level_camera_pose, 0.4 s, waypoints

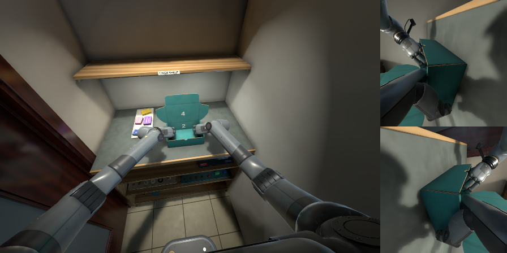R 74 642 616, 2 68 73, -99 13 -10, 23, tips 17 27 123, 25 66 125, 6 67 125, -14 67 121. L -153 641 583, -16 69 71, -99 -7 -15, 23, tips 17 -27 123, 25 -67 124, 6 -67 124, -14 -67 121. Base. Camera 1525, 0 70 71, 100 0 0
R518660404502568573401513490023t500500500i500500500m500500500r500500500 L462660396484569571401493485023t500500500i500500500m500500500r500500500 B500500500

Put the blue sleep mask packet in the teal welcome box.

R519651399497578563401507487045t500487500i501513500m500512500r499512500 L462651391488578561401496485048t500515500i502485500m500485500r499486500
